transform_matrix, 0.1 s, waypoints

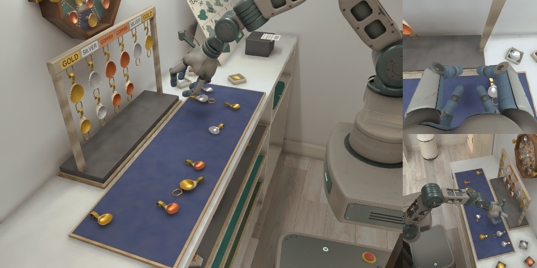R 619 -215 112, 58 -13 -80, -68 -61 -40, 48, tips 0 -34 158, 34 0 157, 0 33 158, -34 0 158. Base. Camera 287 772 631, 22 -79 -57, -97 -26 -2
matrix: 0.441 -0.681 0.585 0.619 -0.778 -0.614 -0.129 -0.215 0.447 -0.399 -0.801 0.112; gripper: 0.048; thumb: 0.000 -0.034 0.158; index: 0.034 0.000 0.157; middle: 0.000 0.033 0.158; ring: -0.034 0.000 0.158
base: 0.000 0.000 0.000

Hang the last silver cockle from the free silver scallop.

matrix: 0.554 -0.761 0.338 0.595 -0.778 -0.617 -0.115 -0.258 0.296 -0.199 -0.934 0.093; middle: 0.000 0.034 0.158
base: 0.000 0.000 -0.001
